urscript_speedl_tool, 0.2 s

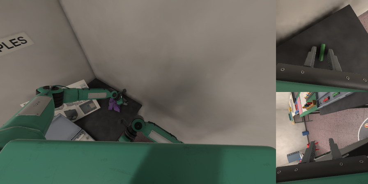R -123 606 40, -60 50 -63, 24 86 46, 36. L -121 803 476, 45 88 11, 25 0 -97, 30. Base. Camera 820, 0 80 60, 100 0 0

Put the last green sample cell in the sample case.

speedl(in_tool([0.000, 0.000, 0.000, 0.00, 0.00, 0.00]), a=5) # right
rq_move(171) # right
speedl(in_tool([-0.001, -0.001, -0.003, -0.01, 0.01, -0.01]), a=5) # left
rq_move(255) # left
set_base([0.000, 0.000, 0.00])
